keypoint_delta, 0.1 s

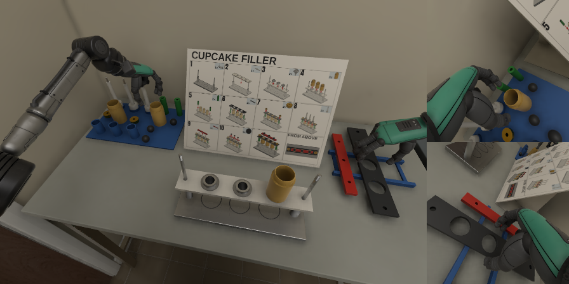R 445 470 349, 0 100 -1, -98 0 21, 64, tips 15 7 125, 24 86 126, 6 86 125, -10 40 66, -22 39 59. L -218 404 563, 0 100 2, -59 1 -81, 56, tips 14 -11 124, 24 -82 125, 6 -82 125, -10 -40 66, -22 -39 60. Base. Head 11 43. Camera 1320, -1 75 66, 100 2 0

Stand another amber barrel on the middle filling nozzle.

R500500500505500499496500501t500500500i500500500m500500500r500500500l500499500 L505501499487501506513501495t500500500i500500500r500500500l501500499 B500500500
